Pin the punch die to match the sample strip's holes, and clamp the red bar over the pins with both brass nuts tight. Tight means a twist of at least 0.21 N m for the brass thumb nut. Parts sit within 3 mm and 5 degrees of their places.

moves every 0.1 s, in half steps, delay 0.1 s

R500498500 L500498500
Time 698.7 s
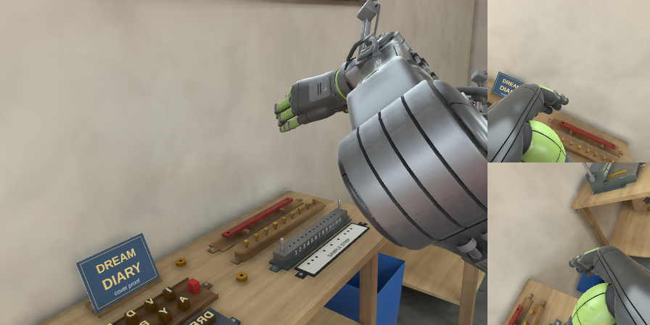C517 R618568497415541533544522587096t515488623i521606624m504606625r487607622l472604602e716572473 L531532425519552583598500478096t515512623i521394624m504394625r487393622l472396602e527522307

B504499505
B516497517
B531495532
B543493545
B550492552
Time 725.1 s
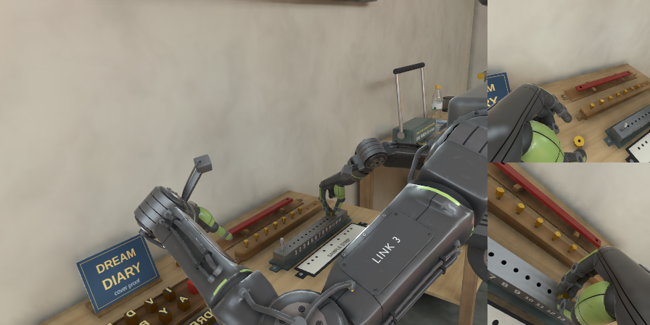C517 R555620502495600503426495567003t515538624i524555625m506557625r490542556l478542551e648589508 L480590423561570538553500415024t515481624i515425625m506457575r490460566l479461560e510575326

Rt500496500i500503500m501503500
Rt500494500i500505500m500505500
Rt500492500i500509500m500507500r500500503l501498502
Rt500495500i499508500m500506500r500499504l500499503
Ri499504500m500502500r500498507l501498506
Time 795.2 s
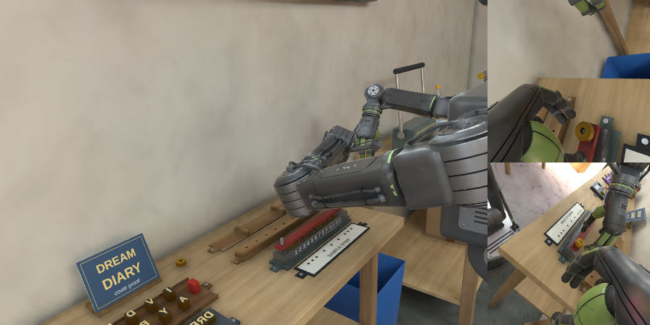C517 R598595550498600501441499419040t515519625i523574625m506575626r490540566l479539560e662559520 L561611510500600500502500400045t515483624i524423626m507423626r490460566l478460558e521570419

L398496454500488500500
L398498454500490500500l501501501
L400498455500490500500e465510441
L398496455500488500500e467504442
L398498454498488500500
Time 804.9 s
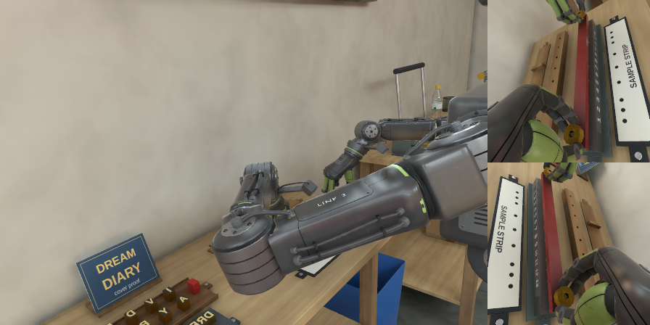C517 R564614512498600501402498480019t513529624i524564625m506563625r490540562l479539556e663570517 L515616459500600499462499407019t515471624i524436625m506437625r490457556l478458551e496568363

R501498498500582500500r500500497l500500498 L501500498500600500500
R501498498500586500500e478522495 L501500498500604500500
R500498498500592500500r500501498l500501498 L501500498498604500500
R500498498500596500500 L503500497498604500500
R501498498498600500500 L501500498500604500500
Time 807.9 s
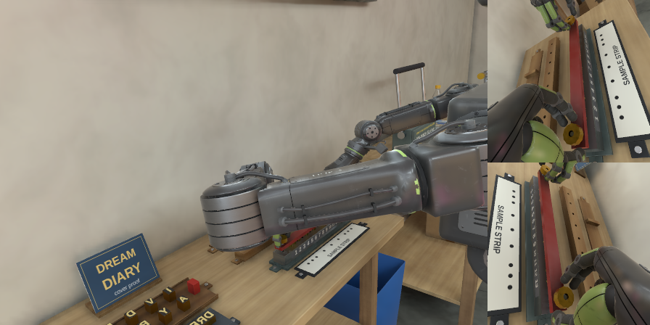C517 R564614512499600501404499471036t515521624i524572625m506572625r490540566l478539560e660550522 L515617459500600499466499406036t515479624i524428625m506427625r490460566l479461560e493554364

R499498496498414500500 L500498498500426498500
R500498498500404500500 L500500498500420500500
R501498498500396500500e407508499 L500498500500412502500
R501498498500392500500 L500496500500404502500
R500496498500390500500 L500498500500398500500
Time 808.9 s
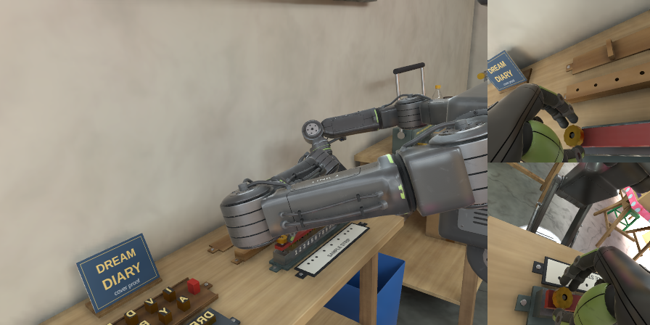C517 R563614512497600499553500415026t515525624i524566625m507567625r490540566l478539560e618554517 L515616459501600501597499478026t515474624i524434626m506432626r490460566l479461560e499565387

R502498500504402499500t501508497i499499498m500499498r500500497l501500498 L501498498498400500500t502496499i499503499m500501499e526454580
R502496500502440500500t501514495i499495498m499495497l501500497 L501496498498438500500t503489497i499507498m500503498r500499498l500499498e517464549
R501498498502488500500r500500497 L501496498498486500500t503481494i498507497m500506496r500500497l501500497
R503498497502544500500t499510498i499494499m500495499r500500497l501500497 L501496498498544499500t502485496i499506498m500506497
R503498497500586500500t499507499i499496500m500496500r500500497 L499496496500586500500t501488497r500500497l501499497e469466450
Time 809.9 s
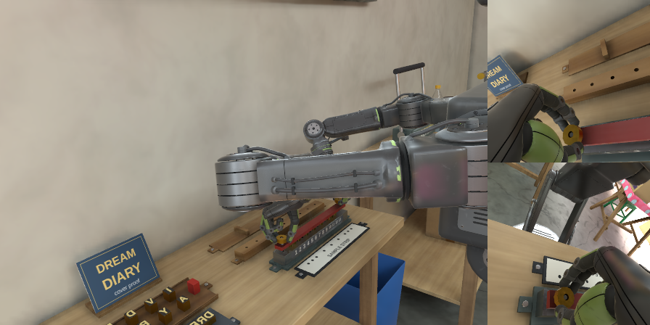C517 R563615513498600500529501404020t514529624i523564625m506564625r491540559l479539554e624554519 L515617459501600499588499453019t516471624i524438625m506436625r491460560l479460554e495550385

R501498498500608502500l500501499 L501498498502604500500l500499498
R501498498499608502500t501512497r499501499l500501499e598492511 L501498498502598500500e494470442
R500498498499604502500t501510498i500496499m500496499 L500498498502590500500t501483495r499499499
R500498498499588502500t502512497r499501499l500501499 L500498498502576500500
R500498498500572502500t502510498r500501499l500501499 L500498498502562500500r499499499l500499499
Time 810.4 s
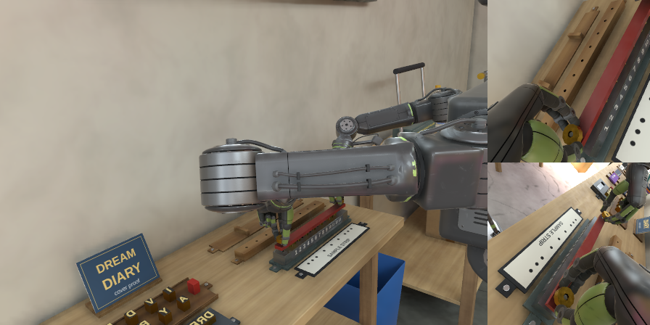C517 R563614512498600501435499424020t514529624i523564625m506564624r490541557l478541552e650553522 L516617459500600499516499401019t515471624i525438626m507436626r490459557l479459552e492542368

R500498498500564500500t502508498i499497499m500497499r500502499 L500498498500556500500
R500498498500558500500e522480499 L500498498500554500500
R501498498500554500500 L500498498500552500500r500498499e499530502
R500498498500552500500 L500498500500552500500
R501500498500556500500t502511497i499494499m500494498 L500498498500562500500
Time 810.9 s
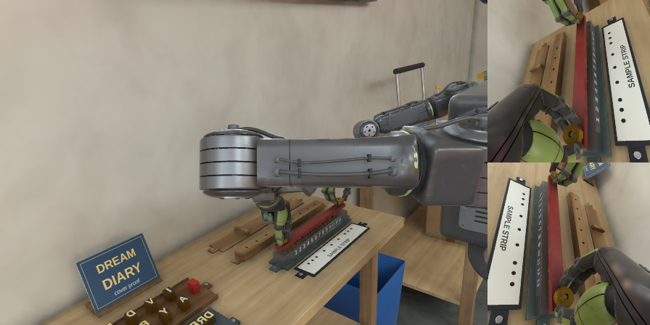C517 R564614512498600501405499468020t514529624i524564625m506564625r490543556l478542551e659548522 L516617459500600499468499405019t515471624i525438626m507436625r490458556l478458551e493540368

R501500498500562500500e510516498 L501498498500574502500
R501500498499566502500t503513497i499493499m500493498 L502498500500580500500
R501498498499574502500t503515496i499493498m500492497 L501498498500588500500e511528567
R500498498500582500500t503516496 L501498498500594500500
R500500498500592500500m500491497 L501498498500600500500e523512593
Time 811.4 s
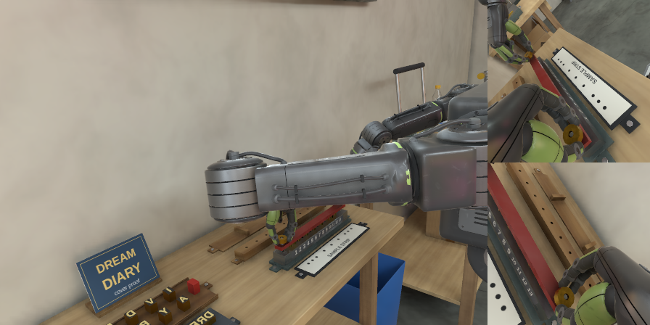C517 R564615512498600500404498529019t514529624i524563625m506564625r490543556l478542551e661551521 L516617459500600499413500450019t516471624i525438626m507436625r490457556l478458551e494550377

R500498498500604502500e427528504 L501498498498604500500t500484495m499507497
R500498500500610500500 L501498498499608502500
R500498500498610500500t504513496m500493497 L501498498499610502500t499486496i498507498m499506498
R501498498498610500500t502506499i499498500m500497499e398530487 L501498498498610500500t500494499i499503499m500503499e549492589
R501500498500606498500t500499500i500501500m500501500e399514482 L503498497498608500500t500501500i500499500m501499500
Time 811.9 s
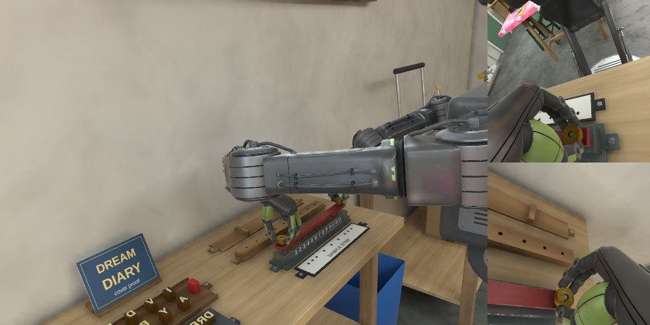C517 R564615512497600500466499594019t514529624i524563625m506563625r490543556l478542551e643559521 L515617459501600501409500542019t516471624i525438626m506436625r490457556l478458551e502552401

R501498498499572496500t500498500i500503500m500503500e429498487 L503496497499574502500t500503500i500497500m501497500
R501498496501530498500t500496500i500505500m500505500 L501496498499532502500t499504500i500495500m500495500
Rt501493500i500509500m500508500r500498504l500499503 Lt498508500i500489500m500491500r500502504l500501503
R503498497500502498500t502495500i500507500m500506500 Lt499506500i500492500m500494500r500501503
Ri500504500r500498507l501498506 Lt499503500r500502507l501502506
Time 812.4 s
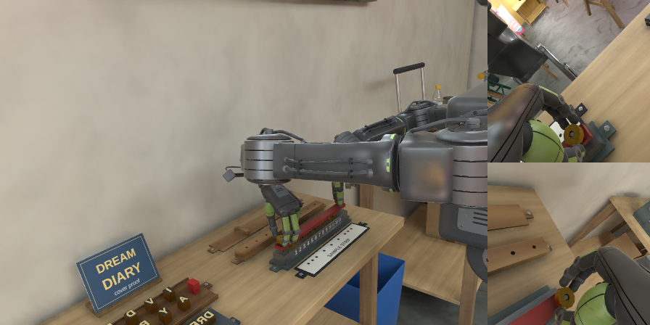C517 R564615512498600501518500598029t513524624i524568625m506569625r490543556l478542551e629560519 L516617459501600500444501583030t516476625i524432626m507431625r490457556l478458551e507549411

R501498498500496498500l500499503 L501498498500496500500i499500500r500500504l500501503
R500498498500464500500l500500503 L501500498500464500500r500500504l500500503
R500498498500422500500r500500502l500500502e562474517 L501500498500422500500t500499500r500500502l500500502
R501498498502398500500r500500502 L501498496500398500500r500500502
R503496497502392500500r500500502 L501496496500392500500e459506420
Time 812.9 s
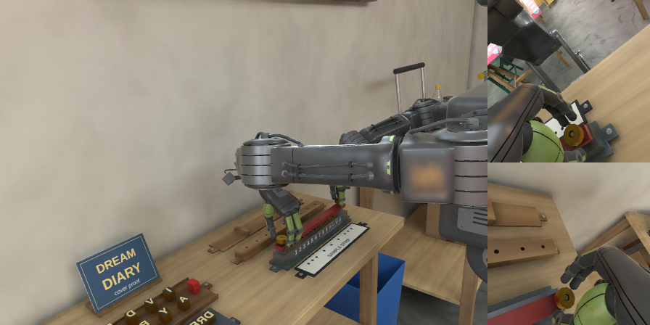C517 R564615512498600500491500600036t515521624i524572625m506572625r490541563l478540557e635558521 L516617459501600500423501564037t515479625i524427626m507428625r490458563l478460557e505551407

R501496498502392500500r500500502l501500501 L500498498502392500500r500500502l500500501
R500496498502392500500 L500498498502392500500r500501501e464498404
R501498498500400500500 L500498498502396500500r500501501
R501496498500410500500l500499501e543466498 L500496498502402500500r500501501e477484417
R502498500500420500500 L500496498502410500500l501501501
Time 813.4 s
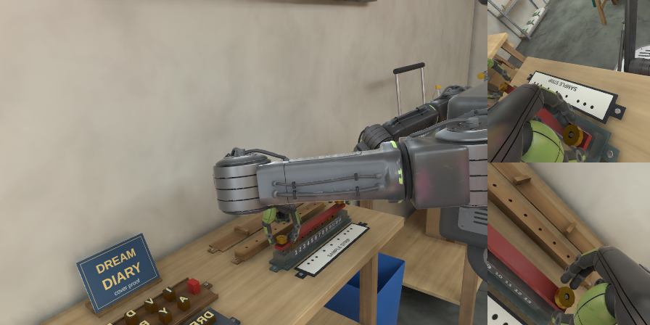C517 R564615512499600500412499548036t515521624i524572625m506572625r490541566l479540559e658551522 L516617459500600499404500471036t515479625i524428626m507428625r490459565l478460559e495551383

R500496500500430500500 L501498498502418500500
R500496500500438500500 L502498500502424500500e494460458
R500498500500444500500 L501498498502432500500
R500498500500448500500 L500496498502442500500e501448487
R501500498500450500500e482506502 L501498498501448498500
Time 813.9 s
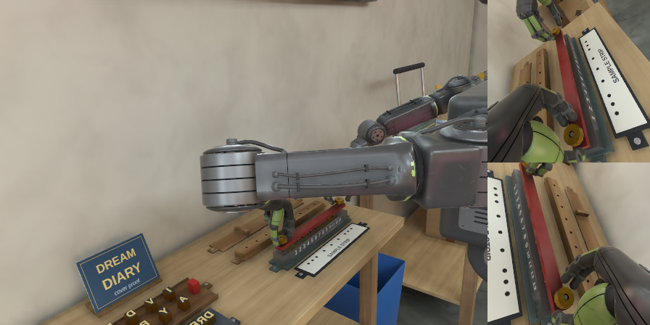C517 R564614512499600501401499487036t515521624i524572625m506572625r490541566l478539559e660544522 L515617459500600499450499413036t515479625i524428626m507428625r490460566l479461560e492542369

R501496498500448500500 L503498497500450498500e502472500
R500494498499442502500 L504496499500448500500e498512492
R501502496498438500500 L501504498500446498500e496546483
R499498496500432500500 L498496500500444500500
R501500498501416498500 L498498499500430500500
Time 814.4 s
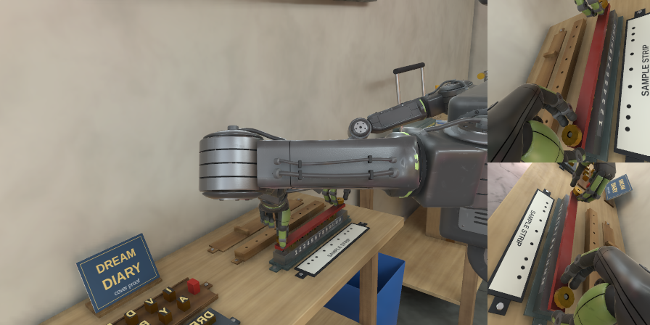C517 R563614512498600500419498441036t515521624i524572625m506572625r490541566l478539559e654548523 L516617459501600499496499400036t515479625i524428626m507428625r490460566l479461560e492540367

R501496498502402500500e411514498 L500496500500416502500e503560520
R501498498500394500500 L500498500500404502500
R501498498500392500500e395504483 L500498500500398500500e510538572
R501500498502390500500 L500498500502394500500
R502496500502392500500t500507500i500493500m500494500 L502498500500392502500t500494500i500507500m499508500e522514597
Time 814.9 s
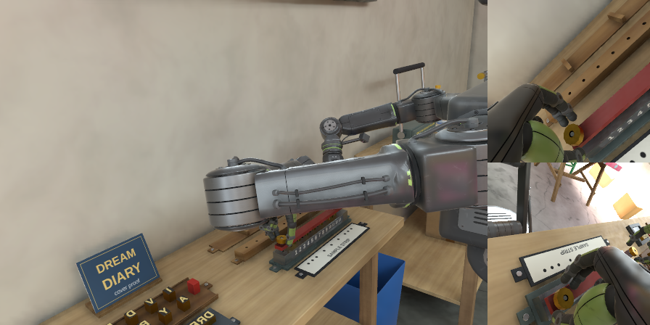C517 R563615512498600499496499400036t515521624i524572625m506572625r490541566l478539559e632552521 L515617459501600499568499427036t515479625i524428626m507428625r490460566l479461560e494552375

R502498500502392500500t500502500i500499500m500499500 L503498497498392500500m499511500
R502498500504392499500t500508499i499496499m500497499r500500499l501501499e427488471 L503498497498392500500t500494500i500507500m500506500e534504595
R502498500504392499500t500504500i500495500m500496500r500499500l501500500 L503500497498392500500t500499499i500504499m500502499e536494588
R502496500504402499500i500496500m500496500 L501496498498402500500t501494499i500503499m500501499r500500499
R502498500502440500500t500497501i500497501m500497501l500500501 L501496498498440500500t501488497i499506498m500506497r500500497l500500498
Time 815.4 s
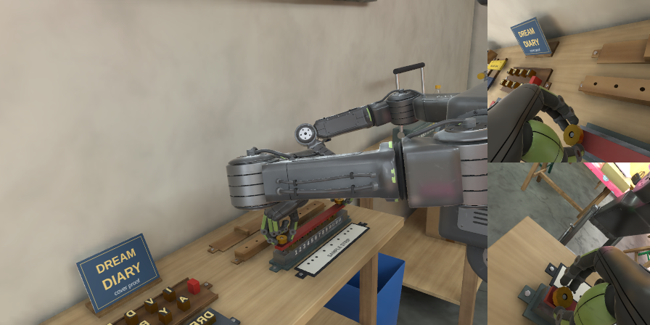C517 R563615512497600499582502443026t515526624i524567625m506568624r490540566l479539559e612550515 L515617459501600500598499517024t515474625i524435626m506435626r490460566l479461560e501554399

R501498498502488500500t499498500i500496500m500496500 L501498498500488500500t502483495i499508497m500507497l501500497
R501498498502544500500i500499500m500496500e505504503 L500498498500544500500r500500497e487478481
R501498498500588500500t500507498i500497499m500499499r500501499l500500499 L500498498500586500500t502489497i499507498m500505498r500500497l501499497
R502498500500606500500t501514497i499495498m500497498r500500498l500500497 L500498500500606500500m500504499r500500497
R500500500500608500500t502518496i499493498m500495498r500500497e557510523 L500498500500608500500t501487497m500505499r500500497l500500498e466466422
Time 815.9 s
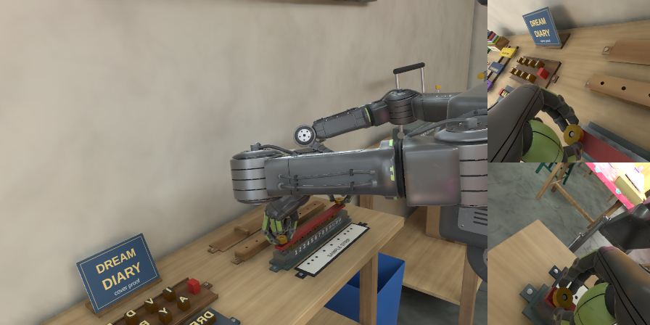C517 R564615512498600500584502445024t515525625i524564626m506563625r490540566l479539560e613550515 L515617459501600500598500521020t515471624i524436625m506437624r490460563l479461557e501553398

R501498498500608500500t503517496i498492498m500493498r500500497l501500497 L502498500500608500500t501489497m500504499r500500497l500500498
R501498498499606502500r500500497l501501497 L502498500500608500500t501487497l500500498e476474411
R501498498499606502500i498491497m500493497r500500497 L501498498500606500500t501486496i499507498m500505498r500499497l500499498
R501498498500608502500t503517495r500500497l500501498e599496518 L501498498502602500500t501487497m500504499l500499498
R501498498500608502500r500500497l500500498 L503500497501598498500t501486496m499505498
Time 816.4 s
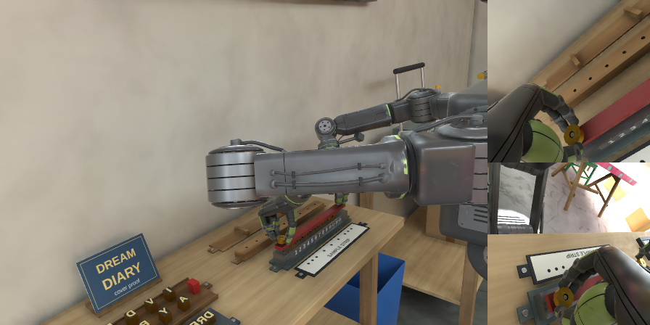C517 R563615512498600500489500401019t514529624i524563625m506563625r490540562l479540555e633552521 L515617459500600499563499423020t515472624i524436625m506437625r490460558l479460553e493545376

R501498498500602502500e590484504 L503498497500588498500t501484496i499508498m499506498r499499499l500499499e499462471
R501498498498586500500i499492498r500501497l500501498 L502498500500572500500i499510497l500499499
R501498498499570502500 L502500500502558500500m500508497r500499499
R501498498500562502500e532474498 L501498498502552500500i498510497m500507497r500498499e501486506
R501498498502556500500r500501499l500501499 L501498498500550500500
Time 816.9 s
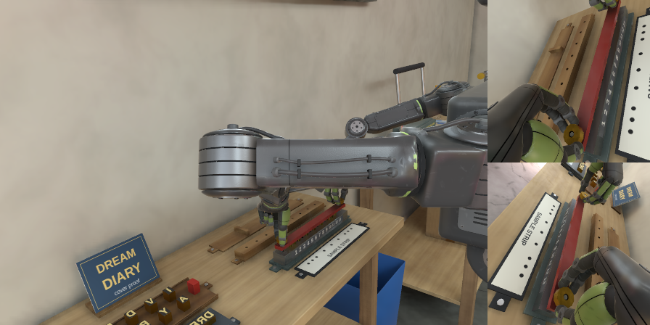C517 R563615512498600500418498443019t514529624i524563625m506563624r490541558l479541552e654548523 L515617459500600499494499400019t515471624i524436625m506438625r490458557l478458551e493537368

R501498498502550500500 L502500500500550500500e498530500
R501498498500548500500t504513497i498493498m500494498r499501499e506478499 L501498498500552500500e496554499
R501498498500550500500t504511498i498494498m500495499r499501499 L501498496500556500500
R501500496500554500500t504512497i498493498m499494498e508512500 L501500498500564500500
R501500496500558500500t504515496i498492497r500502499e514540499 L503498497500572500500e504526517
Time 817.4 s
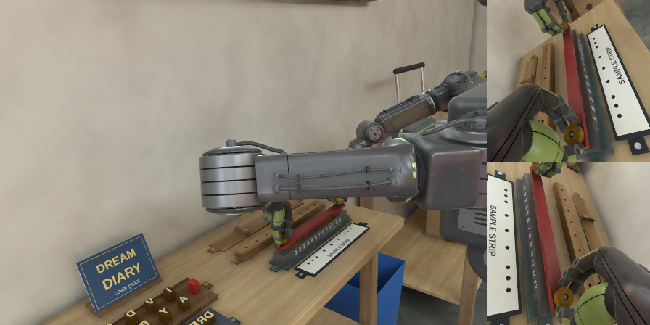C517 R564615512498600500401498488020t514529624i524563625m506564625r490542556l478542551e658541522 L516617459501600499448500414019t515471624i524436625m506438624r490457556l478458551e492544369

R503500495498568500500t504517495i498491497m500493497 L503498497500580502500
R501500498500582502500t505516495e489552499 L501500498499592502500
R501500498500594502500 L501500498498602500500t501487496i499508498m500505498
R501498498499602502500 L501498498500606500500t501486496
R500498498498608500500 L501498496500608500500t501485495
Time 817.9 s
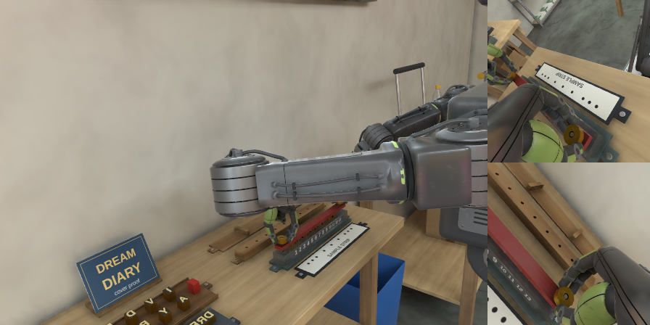C517 R564615512498600500415498553019t515530624i524564625m506564625r490543556l478542551e658552522 L516617459500600499403500476019t515471624i524436625m506438624r490457556l478458551e495551385

R500498498500610500500e396524497 L501500496500608502500t501483495i499509497m500506498e540498595
R501498498500610500500t502509498i499495499m500496499e393516492 L501498498499608502500t500491498i499505499m500503499
R501498498500608498500t500501500i500499500m500499500 L501498498499610502500t500499500i500501500m500501500
R501498498500588498500t500498500i500502500m500502500e415512482 L500498498499590502500t500502500i500498500m500498500
R501498496500548498500t500497500i500504500m500504500 L500498498499546502500t500504500i500496500m500495500
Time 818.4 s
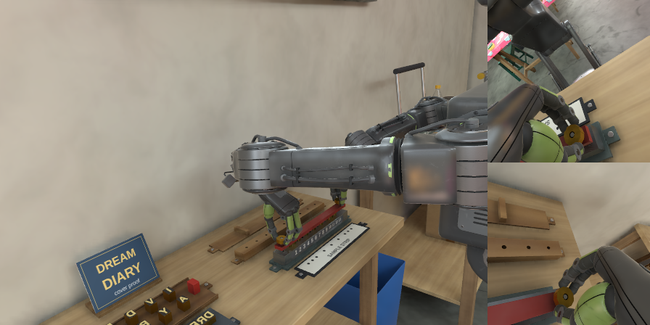C517 R564615512497600500497500600020t514528624i524564626m506564625r490543556l478542551e634559520 L516617459501600500428501569020t516472624i524436626m506438625r490457556l478458551e506551407

Rt501494500i500508500m500508500r500499502l500499501 L499498496t499507500i500492500m500491500r500501502l500501501
Rt501494500i500508500r500498504l500498503 L499498496500502502500i499492500m500491501r500502504l500501504
Rt501496500i500505500r500496505l501498506 Lt500503500i500495500m501494501r500503505l500501503
Rr500498506l500499504 Li500499500r500501506l501501505
R500498500500480500500r500500504l500500502 L501498498500480500500l500500503
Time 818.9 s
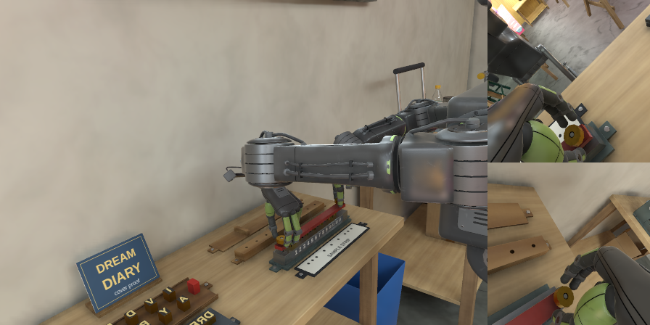C517 R564615512498600500518500598036t515521624i524573626m506572625r490541559l478540554e629559519 L516617459501600499443501582037t515479625i524427626m506428625r490459559l478459554e508551411

R500498500502438500500r500501503l500500502 L501498498500438500500r500500504l500500503e482506469
R501498498502406500500r500500502 L500500498502404500500l500500502
R501496496501394498500r500500502 L501498496502394500500r500500502e459506426
R501496498501392498500r500500502l501500501 L501498496500392500500
R501498498502392500500l501500501e591472502 L500496498500392500500r500500501l501500501
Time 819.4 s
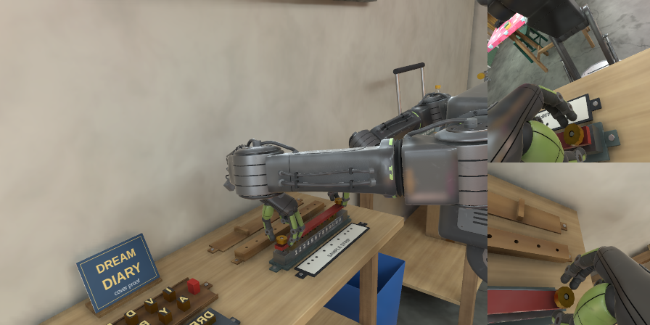C517 R564616512499600500460499592036t515521624i524573626m506572625r490540564l478540558e643555522 L516617459500600500407500537036t515479624i524428626m507428625r490460565l478460558e501552400

R501498498500396500500 L500498498502394500500
R500496498500406500500l500499501 L500498498502398500500l500501501e474488405
R500498498500416500500e529466499 L501498498502406500500l500501501
R500496500500426500500 L501498498504414499500
R500496502500436500500 L500498500504422499500e492468452
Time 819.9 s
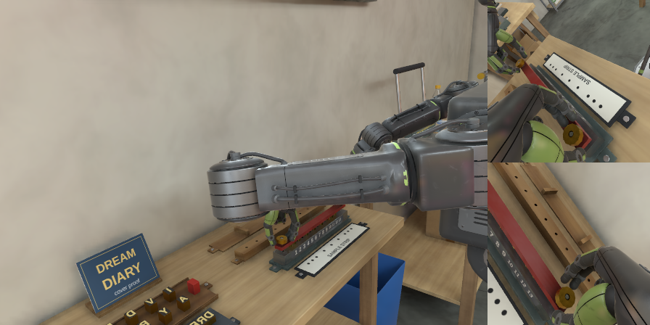C517 R564615511499600501403499525036t515521624i524573626m506572625r490541566l479539559e659547522 L516617459500600498416499446036t515479624i524428626m507428625r490460566l478461559e494550377

R502498500500440500500 L500498498502428500500
R500498500500444500500 L501496498500436500500
R500498498500448500500e488520501 L502496500502444500500e501454498
R501498498498446500500 L502498500501446498500e501466498
R501498498498440500500 L503498497500446498500e500504490
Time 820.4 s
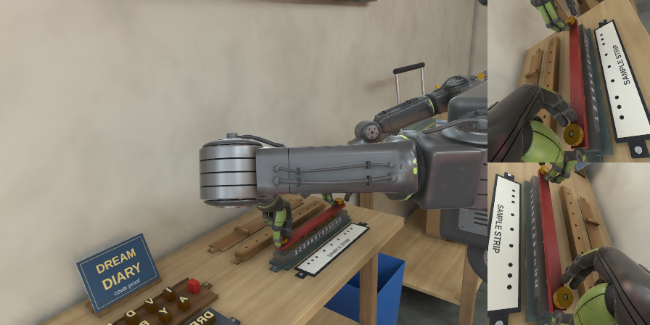C517 R563615512499600501404499472036t515521624i524573626m506572625r490541566l478539559e658545522 L515617459500600499465499406036t515479624i524428626m507428626r490460566l478461560e493539368

R501496496500434500500 L503500497500444498500e496542484
R501496496500428500500e473504499 L500498498500440500500e499562486
R499498496500414500500e434522500 L498498499500428500500
R500502498501400498500 L498500499500414500500
R501500498502392500500 L500498500500404502500
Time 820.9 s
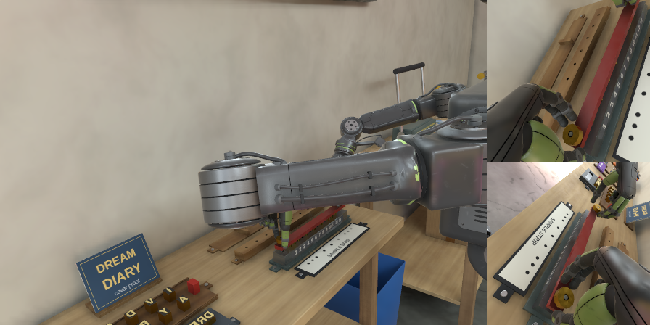C517 R563615512498600500440499420036t515521624i524573626m506572625r490541566l478539559e648551523 L516617459501600499520499402036t515479624i524428626m507428626r490460566l478461560e492548366

R502496500500392500500e393504484 L500494502500398502500
R501498498500392500500 L502498500500394500500
R500498500502392500500t500507500i500492500m500493500 L500496500500392500500t500492500i500508500m500508500e525520599
R502500500504392499500t500502500i500498500m500499500e415492472 L501500498498392500500t500497500i500502500m500502500e529518598
R502496500504392499500t500508499i499496499m500497499r500500499l501500499 L503498497498392500500t500491499i499505499m500504499r500500498l500500499e535504596
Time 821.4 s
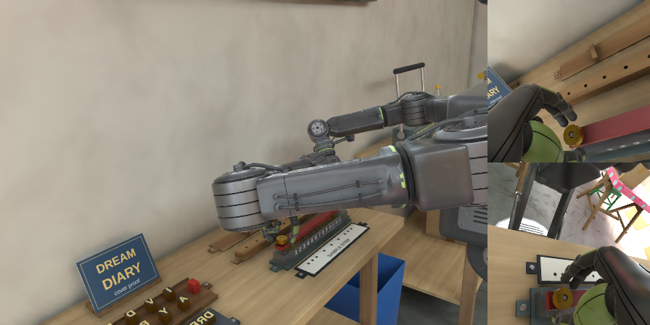C517 R563615512497600499535500406034t515522624i524571626m506571625r490541566l478539559e622553518 L515617459502600500591499459034t515478625i524429626m507429626r490460566l478461560e496556384

R502496500504392499500t500504500i500494500m500495500r500499500l501500500 L503498497498392500500t500498500i500506500m500506500r499500500l501500500e536478592
R502496500504402499500i500495500m500496500 L502496500498402500500t500501500i500505500m500505500r500500501e534478578
R502498500502440500500t499497500i500496500m500496500r500500501l500500501 L500496500498440500500i500504500m500505500r500500501
R502498500502488500500t499501500m500501500e491488496 L501496498498488500500t501495499i500501499m500501499
R501498498502544500500t500508498i499496499m500497499r500501499l500500499e502488501 L501498498498544500500t501488497i499504498m499504497r500500497l500500498
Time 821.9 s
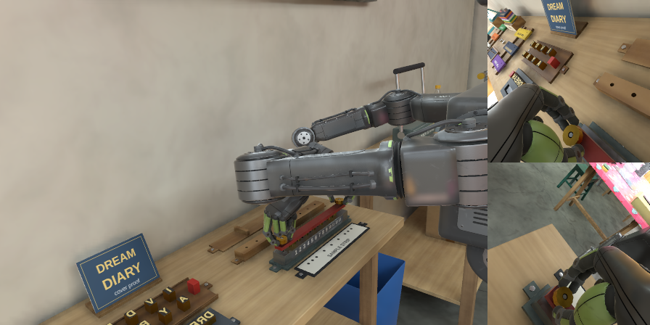C517 R564615512498600499594502465024t516526625i524564626m506565625r490540566l479539559e610550514 L515617459501600500591499542024t515475624i524436626m507435626r490460566l479461560e503555403

R501498498502586500500t501515496i499493498m500495498r500500497l500500497 L501498498500588500500t501482496i499506498m499507497l500500497
R502498500500604500500t501510498i499495499m500496499l501500497 L501496498500606500500t500483495i499507498r500500497
R501498498498608500500t502510497i499494498r500500497e558512525 L500496498500608500500i499507498m500507498r500500497l501500497e468466423
R501498498500608502500t503512497i499493498m500496499r500500497l501501497 L500498498500608500500r500500497
R503498497500608502500t503514497 L500498498500608500500m500507497l501499498e473468410
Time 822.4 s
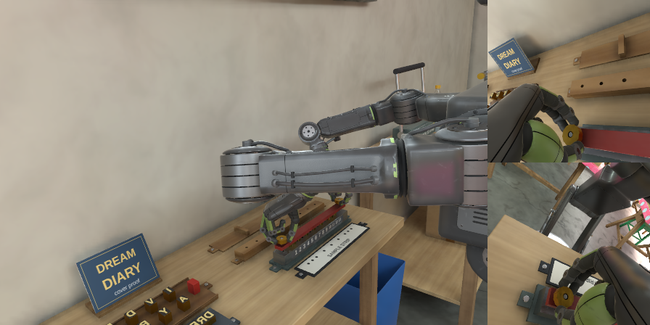C517 R563615512498600500548501412021t514528624i524563625m506564624r490540563l479539557e618550517 L515617459501600499596499472019t516471624i524437625m506436625r490460563l479461557e497549390

R501498498500610500500t504516496i499492498m500495498r500500497 L500496498500608502500r500500497l500500498
R501498498498610500500r500500497l500500498 L500498498502606501500l500500498
R501498498499608502500l500500498 L499498496502598500500
R503498497500604502500t504517495r500501497l500500498e592486506 L499498496502588500500t499485496r500499498l500499498e499460469
R503498497500586502500 L500496498502572500500
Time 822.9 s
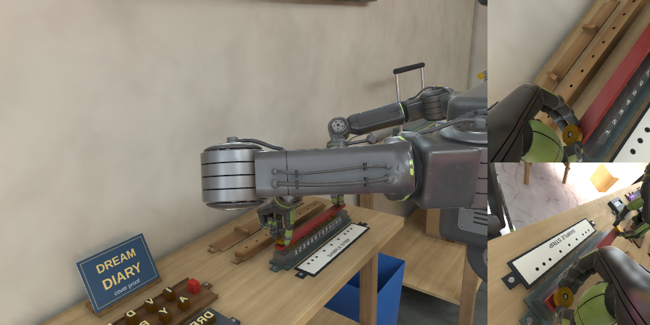C517 R563615513499600500451500413020t514528624i524563625m507563624r490540559l479540553e644551523 L516617459500600499532499405019t516471624i524437625m506436625r490460559l479461553e493542370

R501498496500568502500 L500496498502556500500
R501498496500558502500t504516496m499494498r499501499l500501499 L498498499500550500500r500499499l500499499
R501498496500554502500e525478500 L498496500500548500500e500502508
R501498496500550502500 L498498500502548501500e496536493
R501498496502546500500i498491497r500501499l500501499 L498498499502548500500t499484495r499499499l500499499
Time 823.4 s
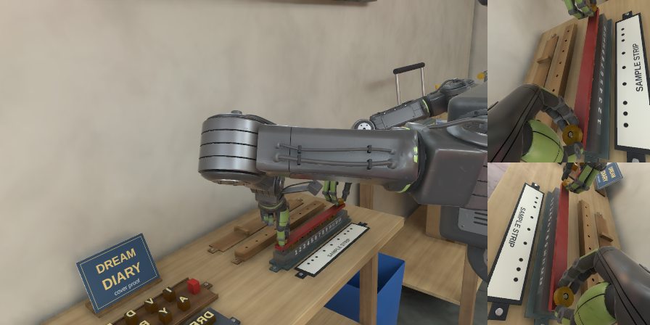C517 R564615512498600500408498460020t514528624i524563625m506563624r490541557l479541551e657546522 L516617459500600498477498403019t516471624i523438625m506436625r490459557l478459551e493534370

R501498496502546500500 L498498499500550500500
R501498496500550500500e508500500 L500498500500558500500
R501498496500556502500 L500496500500568502500
R501498496500560502500 L500496500500574500500
R501498496500568502500 L500498500500582500500
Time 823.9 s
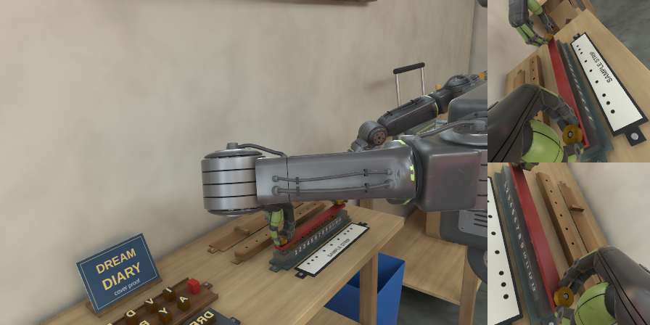C517 R564615512499600500400499505020t514528624i523563625m506563625r490542556l478542551e660544522 L516617459500600499432500427019t516471624i524438625m506436625r490458556l478458551e493546372

R501498496500578502500e482542501 L500498500500588500500e516520572
R501498498500588502500 L500496500500596500500
R500498498500600502500 L502496500499604502500
R500498498500606502500e409528500 L502498500499608502500e540502601
R500498498500608502500t504514496i499492497m500495498r500501500 L502496500498610500500t498486496m500506498r500499500
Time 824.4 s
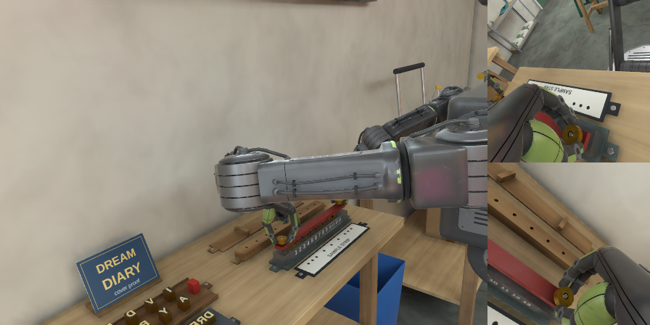C517 R564616512498600499431499572020t514528624i523563625m506563624r490542556l478542551e652553522 L516617459500600500400500502019t516471624i524437625m506436625r490458556l478458551e497552391

R500498498500610500500t502506498i499496499m500498499e396528487 L502496500498610500500t499494498i500503499m500503499e547494587
R501496498500608498500t500499500i500501500m500501500r500499500e399520482 L502496500498608500500t500501500i500499500m500499500r500501500
R501496496500576498500t500498500i500503500m500503500r500499500 L504496499499576502500t500502500i500497500m500497500r500501500
R501496496502534500500t500496500i500505500m500505500 L503496497499534502500t500504500i500496500m500495500
Rt501494500i500509500m500508500r500499502l500500502 Lt499506500i500493500m500493500r500501502l500501501
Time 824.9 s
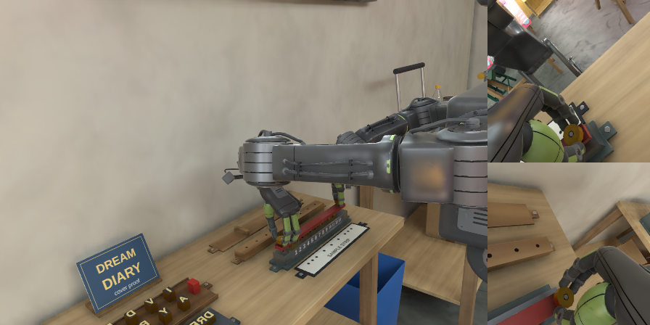C517 R564616512498600500515501599023t514526624i524565625m506565625r490542556l478542551e629559520 L516617459501600500440501580023t517473624i524435625m506435625r490458556l478458551e507550410

Ri500507500m500506501r500499506l500499503 Lt499506500i500493500r500501506l501502505
Rt501498500i500504500r500499505l501498506 Lt499503500r500501505l500502504
Rl500499504 L500498498i500498500l501502506
R500498500500486500500r500500502 L500498498500486500500r500500502
R500498500500446500500m501500500r500500502l500500502e540478513 L501498498500448500500r500500502l501500504
